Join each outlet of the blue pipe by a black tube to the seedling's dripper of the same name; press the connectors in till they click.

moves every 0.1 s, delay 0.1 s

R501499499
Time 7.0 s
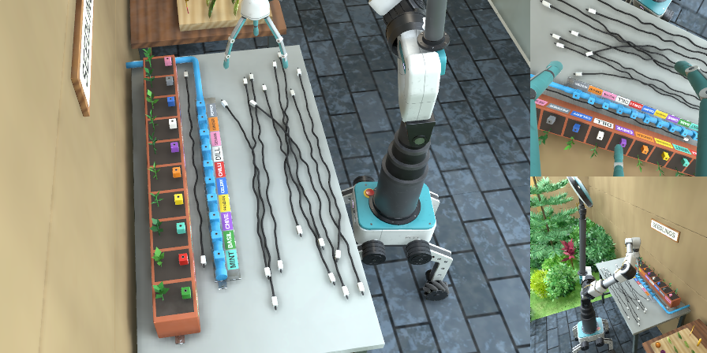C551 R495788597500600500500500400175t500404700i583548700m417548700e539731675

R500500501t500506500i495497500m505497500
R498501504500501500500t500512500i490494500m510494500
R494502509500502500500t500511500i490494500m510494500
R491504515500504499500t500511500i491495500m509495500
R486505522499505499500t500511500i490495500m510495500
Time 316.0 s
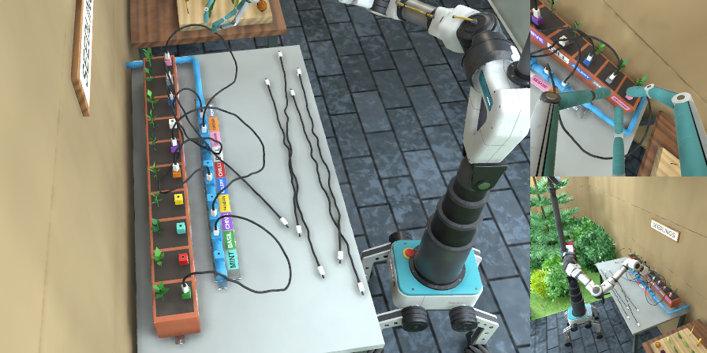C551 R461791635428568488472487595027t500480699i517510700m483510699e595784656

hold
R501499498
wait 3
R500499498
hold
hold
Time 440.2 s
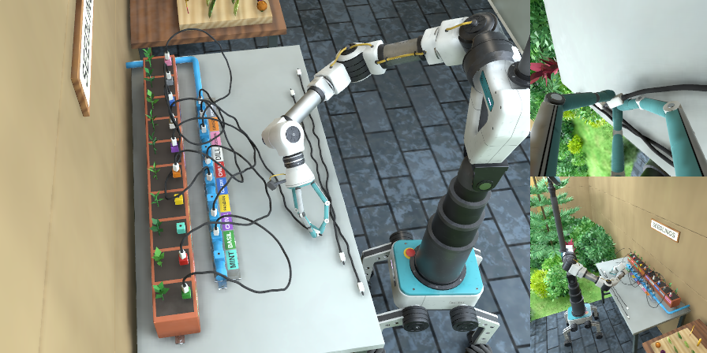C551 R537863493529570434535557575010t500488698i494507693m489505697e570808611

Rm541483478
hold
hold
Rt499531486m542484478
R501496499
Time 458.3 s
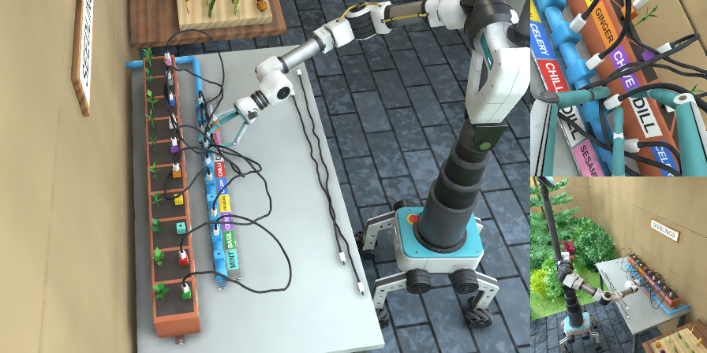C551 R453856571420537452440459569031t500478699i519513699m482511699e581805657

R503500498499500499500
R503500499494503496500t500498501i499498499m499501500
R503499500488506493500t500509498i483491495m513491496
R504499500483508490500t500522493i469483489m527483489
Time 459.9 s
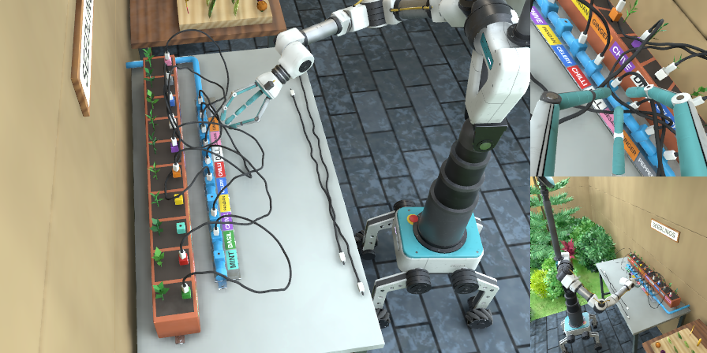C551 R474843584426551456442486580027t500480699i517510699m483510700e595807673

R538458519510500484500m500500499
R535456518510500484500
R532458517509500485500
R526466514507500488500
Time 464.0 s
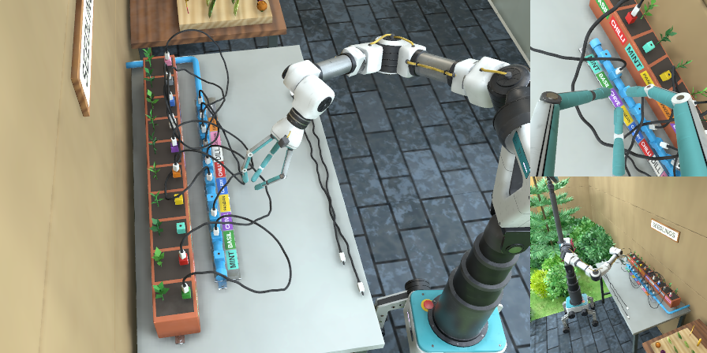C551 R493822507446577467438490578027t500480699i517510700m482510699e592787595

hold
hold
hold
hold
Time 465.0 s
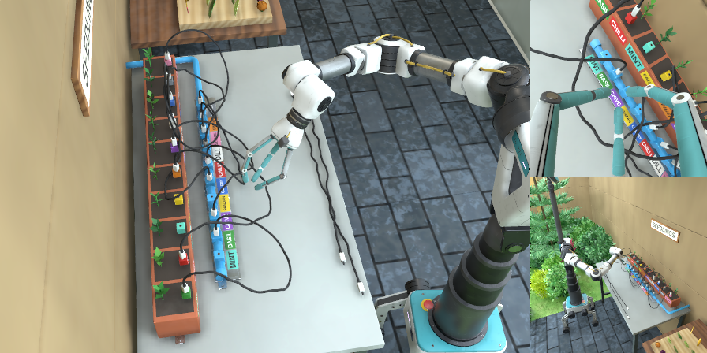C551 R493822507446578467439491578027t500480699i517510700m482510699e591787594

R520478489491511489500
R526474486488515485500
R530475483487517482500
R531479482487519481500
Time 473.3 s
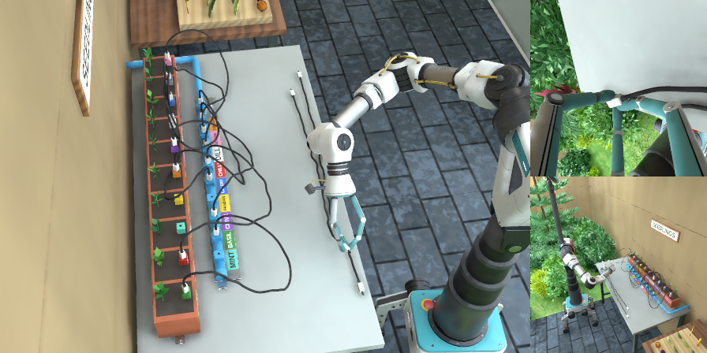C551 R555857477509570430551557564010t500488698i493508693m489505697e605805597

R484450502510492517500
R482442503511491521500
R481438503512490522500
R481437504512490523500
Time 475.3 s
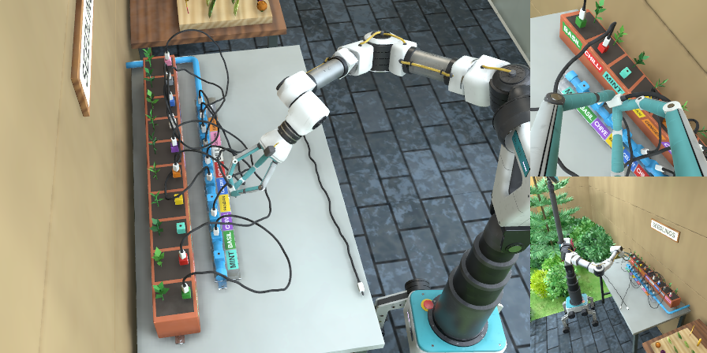C551 R476817496430564468450488586011t500488698i493507693m488504697e583780588

R447523511510492521500e494511488
R452519512508494517500e493508487
R459513514505496512500t500533485i479477484m540480478e492505487
R465509515504497507500e491501488
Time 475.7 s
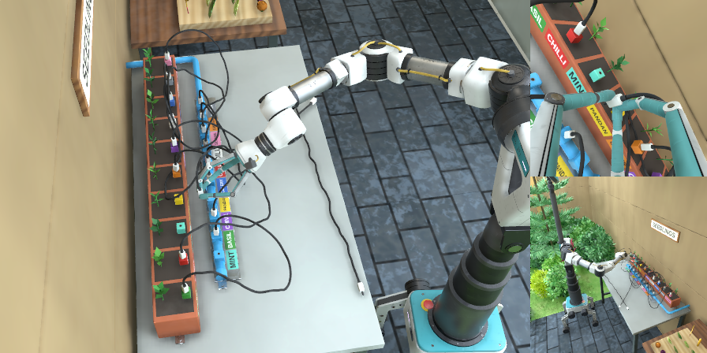C551 R455825500419548467447464577011t500488698i493507693m488504697e580784584

R471505515502498504500
R476502513501499503500
R483501510
R489500507
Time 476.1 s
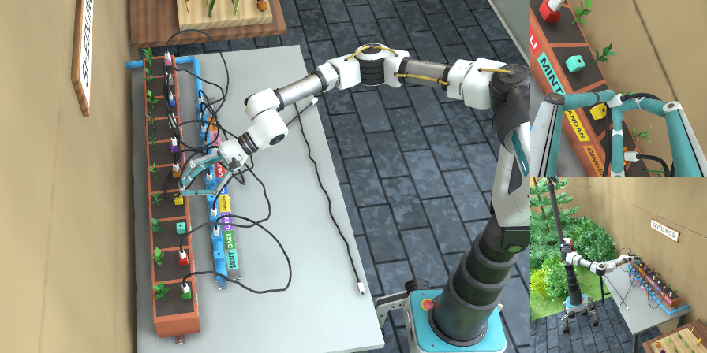C551 R443828505417544466447458574011t500488698i493508693m489504697e577784580

R495499503501500501500
hold
hold
hold
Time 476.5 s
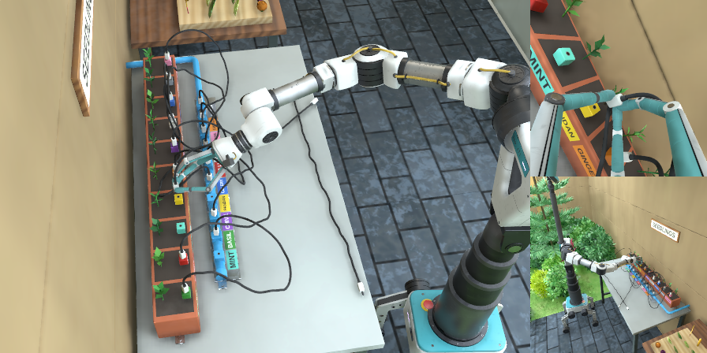C551 R440828508416543466448457574011t500488698i493508693m489504697e576784579

hold
hold
R503499497
R504500497
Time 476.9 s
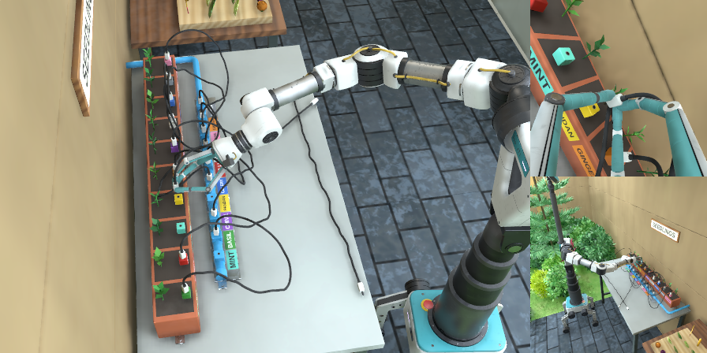C551 R440828508416543466448457574011t500488698i493508693m489504697e576784579

hold
R503499498
hold
R502499498500500500500
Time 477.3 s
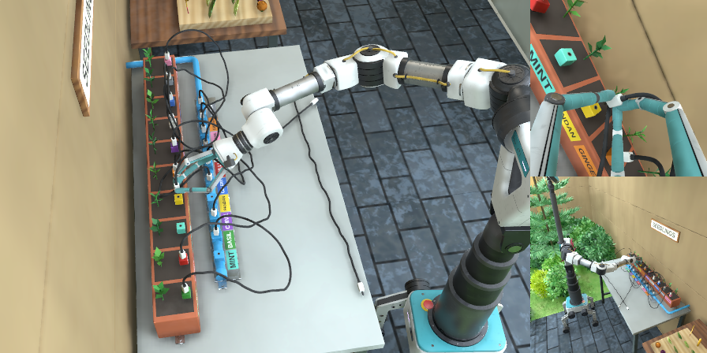C551 R441828507416543466448457574011t500488698i493508693m489504697e577784579

hold
R503500496
R506501493502500499500
R507505491
R506511493502500499500
R503513497
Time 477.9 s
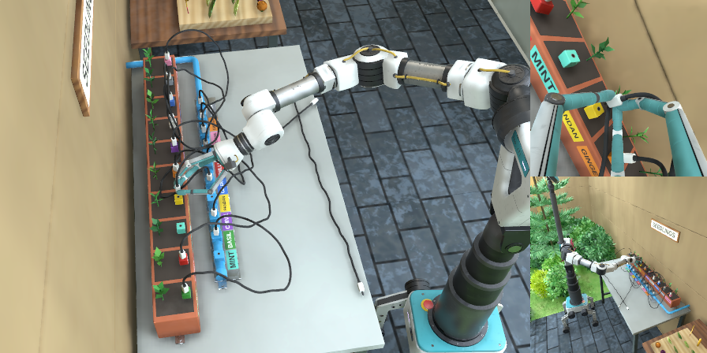C551 R441828506417544466448457573011t500488698i493508693m489504697e576784579

R500510501
R498505504
R496502506
R493500508
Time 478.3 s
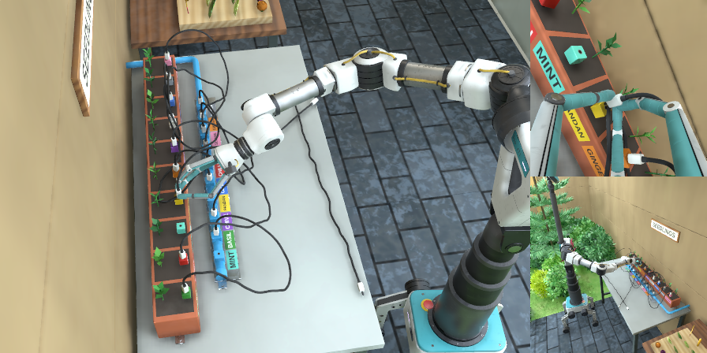C551 R441833506417545467447456573011t500488698i493508693m489504697e576786578

R491498510
R492498510
R495498507
R500498501
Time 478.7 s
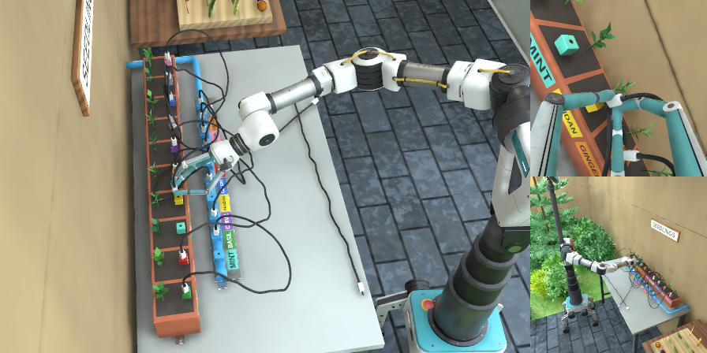C551 R439833509417545467447456573011t500488698i493508693m489504697e576785577

R505498495
R509498490
R511497488
R509497490
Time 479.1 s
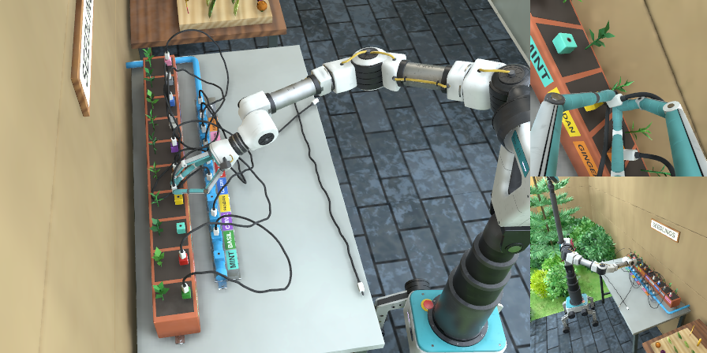C551 R438833509417545467447456573011t500488698i493508693m489504697e576785577

hold
R504499497
hold
hold
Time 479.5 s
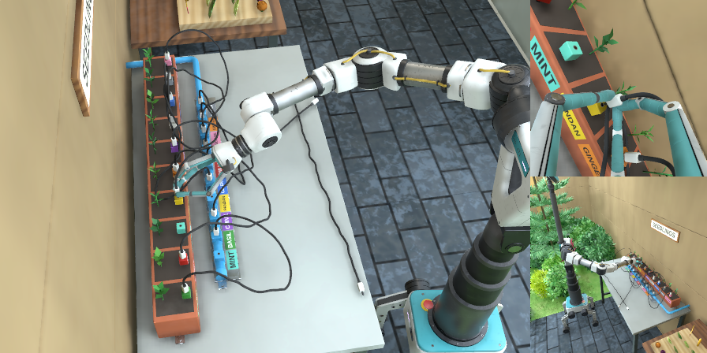C551 R440832507417545467447456573011t500488698i493508693m489504697e576785578

hold
hold
hold
R501498499
hold
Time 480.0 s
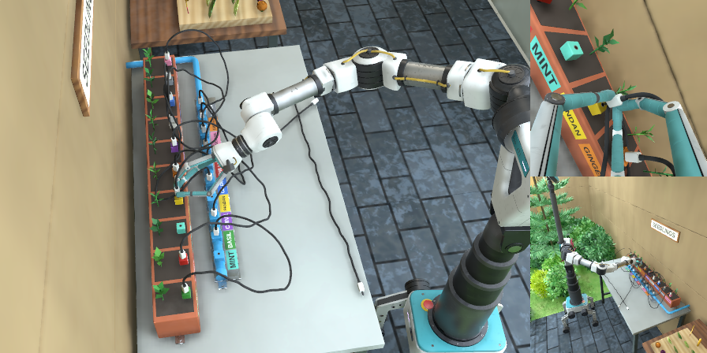C551 R440832507417545467447456573011t500488698i493508693m489504697e576785578

hold
R502499498
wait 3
R503499498
R503501498
R502503498
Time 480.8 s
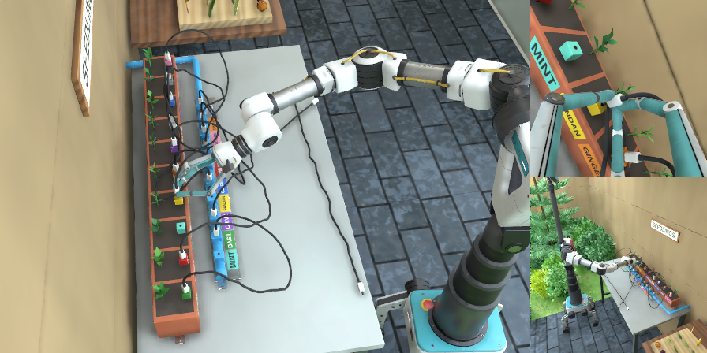C551 R440832507417545467447456573011t500488698i493508693m489504697e576785578

R502505498
R502506498
R502507498
R502508499500500499500
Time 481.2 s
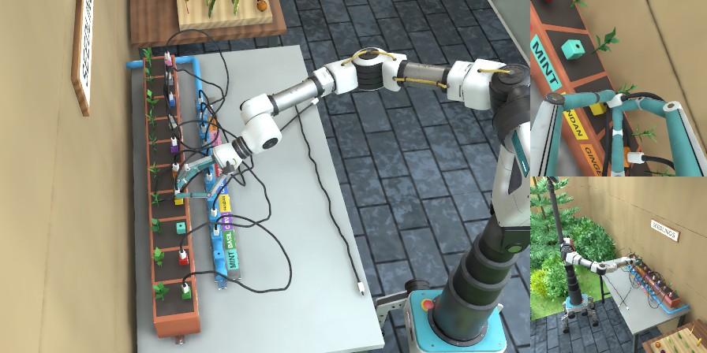C551 R440834507417544467447456573010t500488698i493508693m489505697e576785577

hold
hold
hold
R502508499
R502509499
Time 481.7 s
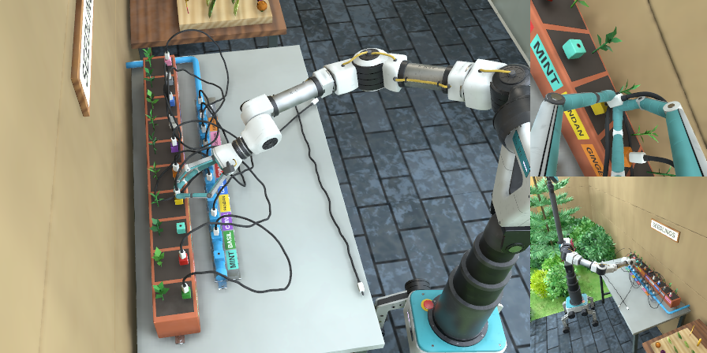C551 R440834507417545466447457573010t500488698i493508693m489505697e576786577

hold
hold
hold
R502510499500500502500t500539481i473472478m545475472
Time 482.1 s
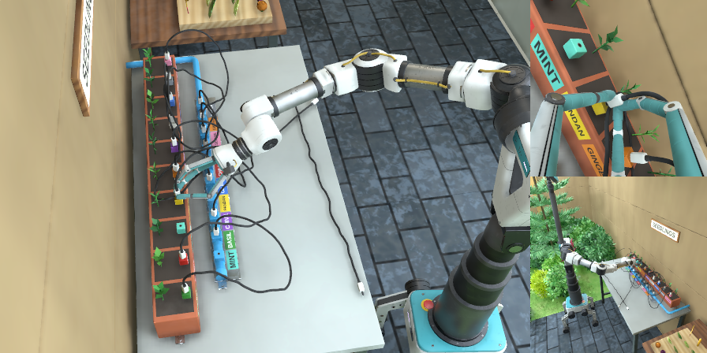C551 R440835507417544466447457573010t500488697i494508693m489505697e576786577

R503513499499500503500t500547474i464467468m555470461
R503515499499500503500t500548473i462466466m556469459
R503517500
R502518500
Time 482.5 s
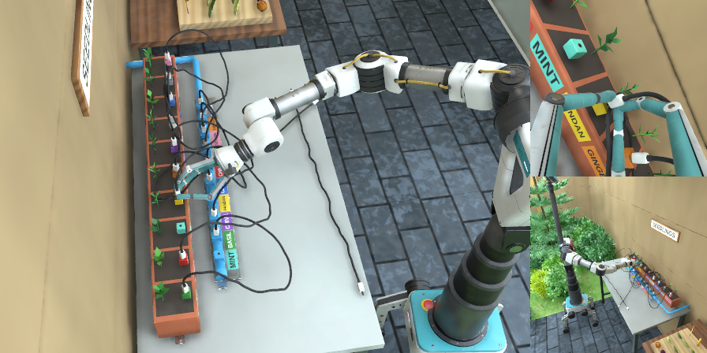C551 R441835507415541466449456574010t500489697i493509693m489506697e577788577

R502519500
R502519500
R502519500
hold
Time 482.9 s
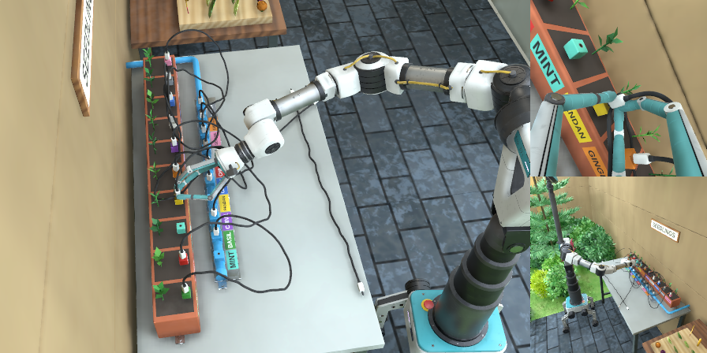C551 R441836507415539465449455574010t500490696i493510693m489507697e577789577

hold
hold
R502520501
R503521501501500499500
Re502504500
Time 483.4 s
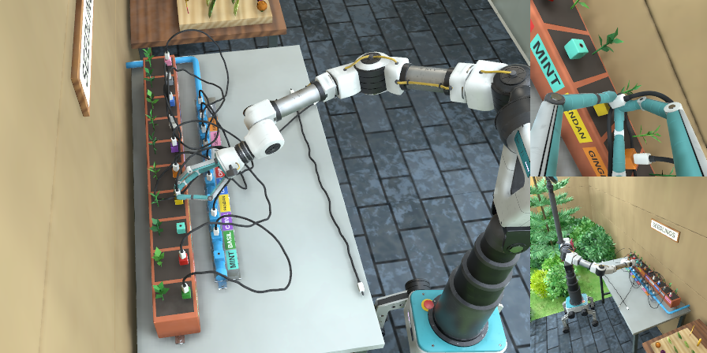C551 R441836507415539465449455574010t500491696i493510693m490507697e577789577

R503519501
hold
hold
hold
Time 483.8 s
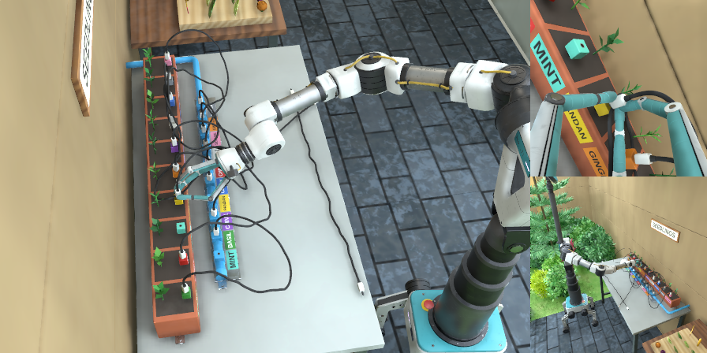C551 R441836507414538465450455574010t500491695i493511693m490508697e577789577

R501520502501501497500
R501522503500501497500
R501521503
hold
R501520502
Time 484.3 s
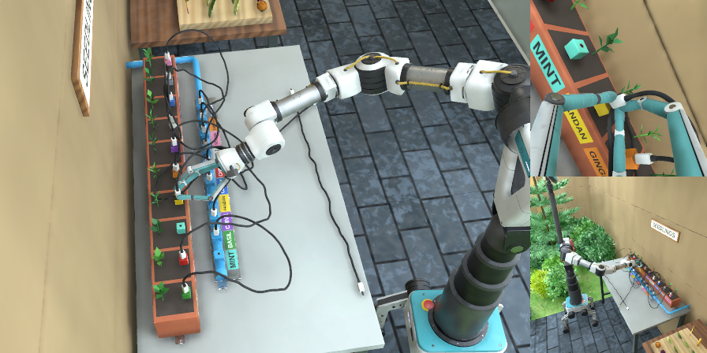C551 R441836507414538465450456574010t500491695i494511693m490508697e577789577

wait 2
R502522502
R502524503
R502522502
R501521502
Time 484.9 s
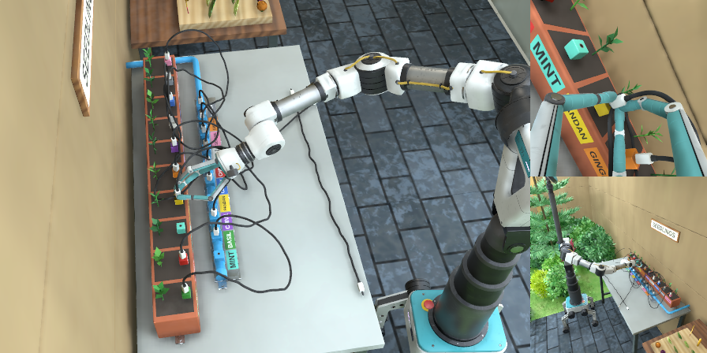C551 R441836507414538465450456575010t500491695i494511693m490508697e577789577

R502517502
hold
hold
hold
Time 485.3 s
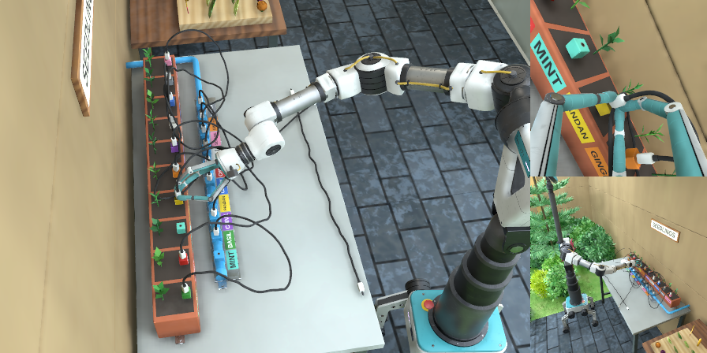C551 R441837507415538465450456574010t500491696i493510693m490507697e577790577

R501507500t500541479i466466471m551469465
R501498499t500538481i469468474m548471468
R501495498t500536483i472470477m545472471
R502494498t500535484i474471479m544474473
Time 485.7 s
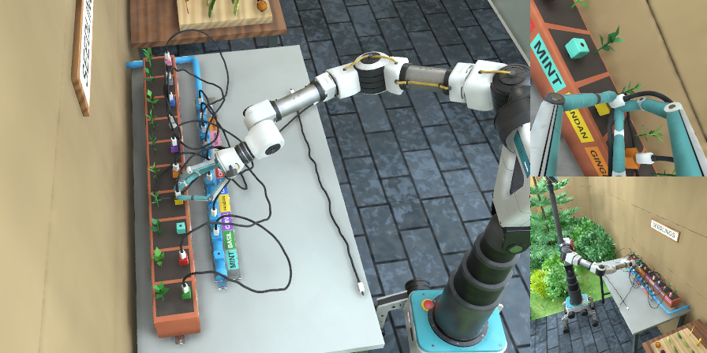C551 R441836507415540465449456574010t500490696i493510693m489507697e577789577

Rt500534485i476472481m543475475
Rt500534485i477473482m542476476
Rt500534485i478474482m542477476
Rt500533485
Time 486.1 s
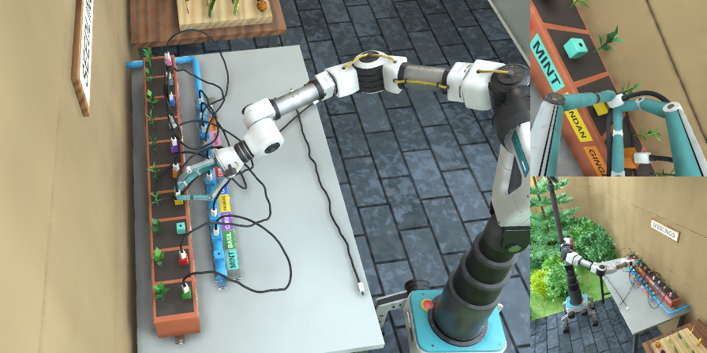C551 R440836507415541466449456574011t500489697i492508693m488505698e577788578

Ri479475483m541478476
hold
R503496498
R503495498
R503494497t500533486i480476484m541478478
R503495497
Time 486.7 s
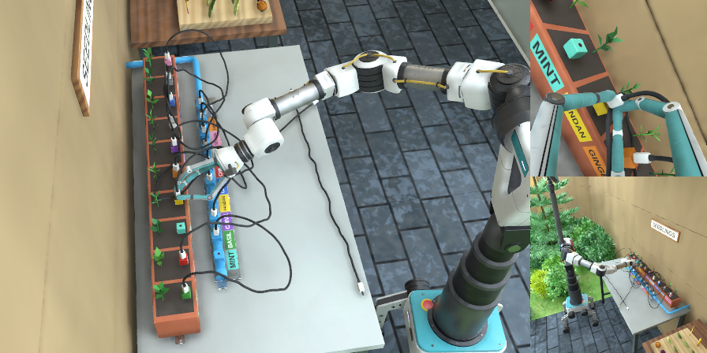C551 R440836507415541466449456574011t500489697i492508693m488505698e577788578

hold
hold
R503495497t500545475i467468470m555471462
R503494497t500548473i464467466m558469458
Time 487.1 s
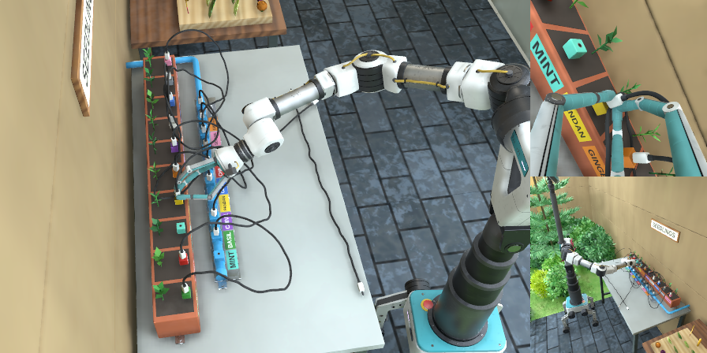C551 R440835507415541466449456574011t500488698i492508693m488505698e577788578

R503492497t500548473i464467466
R503490497i464467466m559469457
R504492497
R502494499
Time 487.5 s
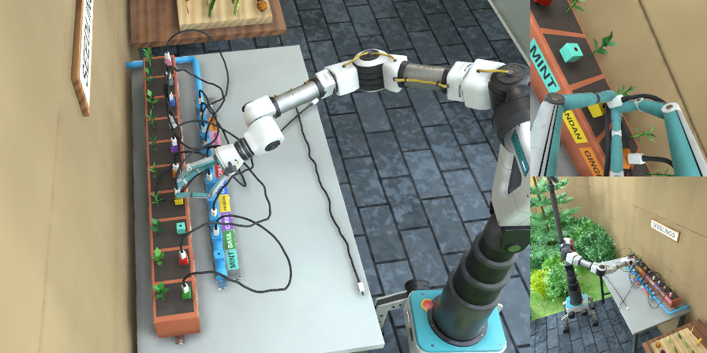C551 R440833507415540466449456574012t500489697i490507692m487504698e577787578

R502490499
R502485499
R502483499
R502482499
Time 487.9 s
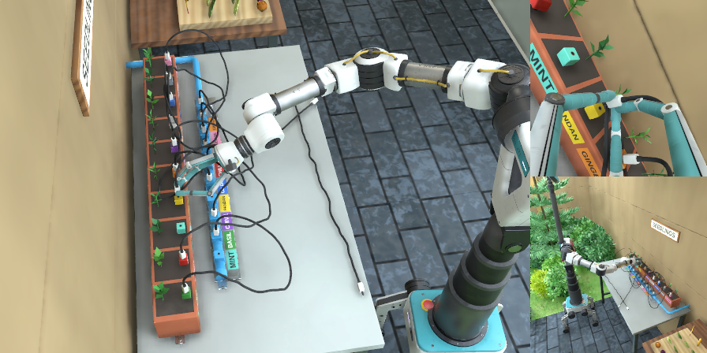C551 R441830507415540466449456574013t500489697i489507692m486503698e577786579

R502487498
hold
R502498498
hold
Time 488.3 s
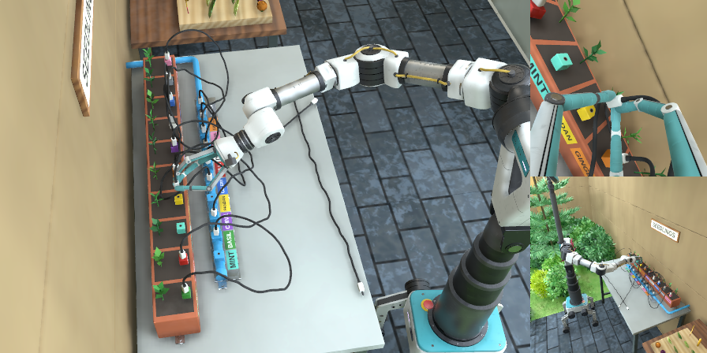C551 R441825507415540466449456574013t500489697i489507692m486503698e577784580

hold
R504505496505500502500t500544477i470470472m556473463
R505510493510500504500t500541480i473472476m552475468
R504516492510500504500t500539481i476473478m550476470
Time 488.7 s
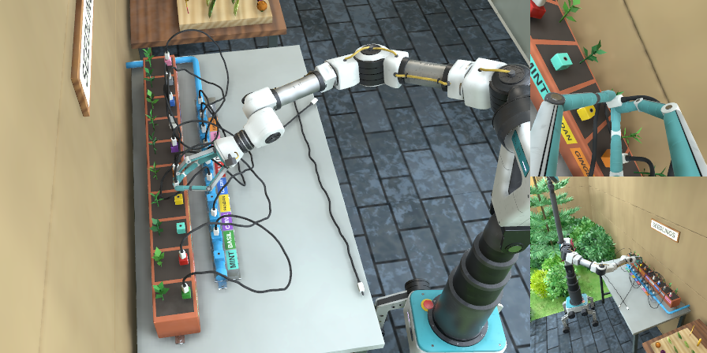C551 R441825507415540466449455574013t500489697i490507692m486503698e577784580

R503517495507500502500t500537482i477474480m548477472
R501513500t500536483i479475481m546478473
R499507504t500535484i480475483m545479475
R497503508i480476483
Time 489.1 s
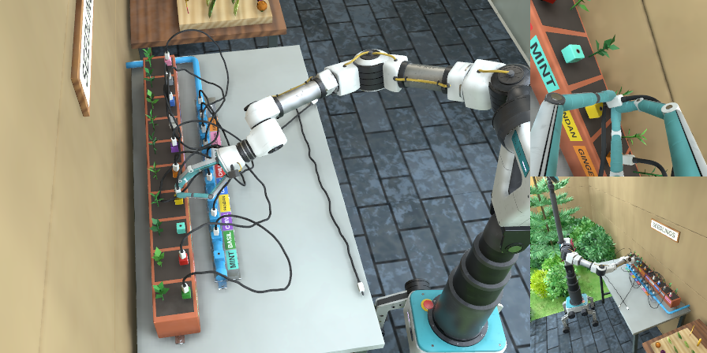C551 R441831505414540470451447569013t500489697i490507692m486503698e577787578

R495500512t500534485m544479476
R494500516i481476483
R493499518
R492499520i481476484m543480477e497487502
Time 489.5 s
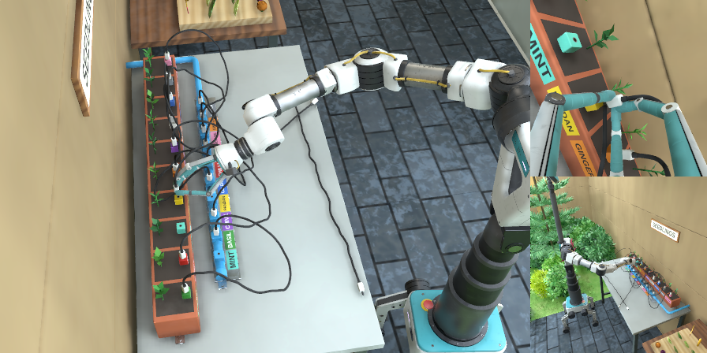C551 R440832509414541470451447569013t500488698i490507692m486503698e577786578

R491499521e497486501
R493498518e496489500
R496497512
R501490502
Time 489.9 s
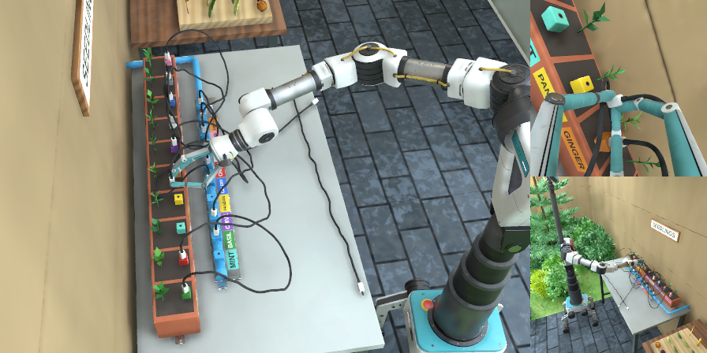C551 R436832517414541470451447569012t500488698i490507693m486503698e576781579

R504484496
R507479490
R510482483
R512490478
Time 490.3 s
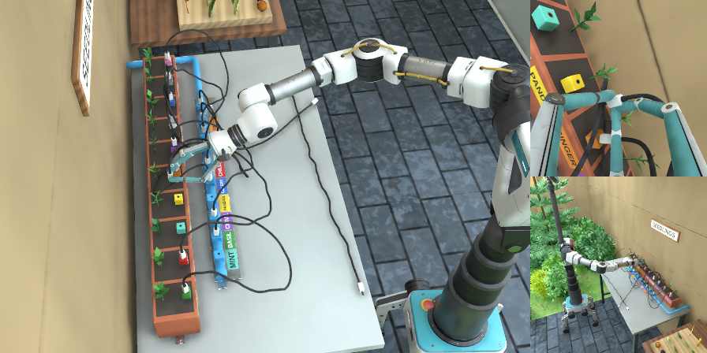C551 R435828517414540470451447569012t500488698i490507693m486503698e576779580

R513497476
R513502477
R511501479
R507500486
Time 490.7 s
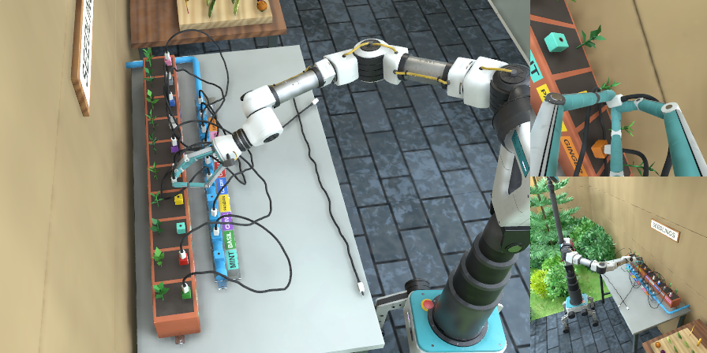C551 R439826510414540470451447569012t500488698i490507693m486503698e576780580

R504500492
hold
hold
hold
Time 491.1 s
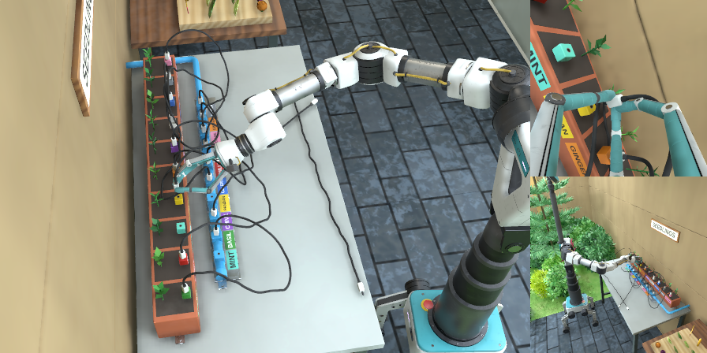C551 R440827507414540470451447569012t500488698i490507693m486503698e576782579

R503499498
R507501497499500500500
R512504496498500499500
R513509496498500498500
